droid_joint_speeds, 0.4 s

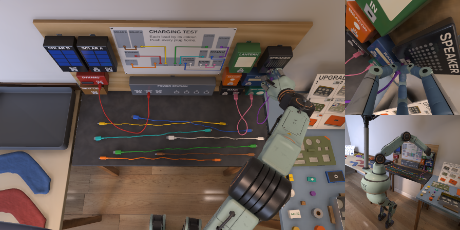R joints 34 39 77 -97 -34 141, 688 -314 1046, 83 6 -55, 33 -85 41, 2, tips 0 -12 146, 2 1 140, -11 7 146. Torso joints 263. Base. Camera 172 38 1877, 35 3 -94, 10 -100 1

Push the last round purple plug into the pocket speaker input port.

[-0.01, 0.08, -0.13, -0.01, -0.06, 0.00, 0.97, 0.000, 0.003, -0.002, -0.003, 0.000, -0.002, 0.003, 0.000, -0.003, 0.000, 0.000, 0.000, 0.000]
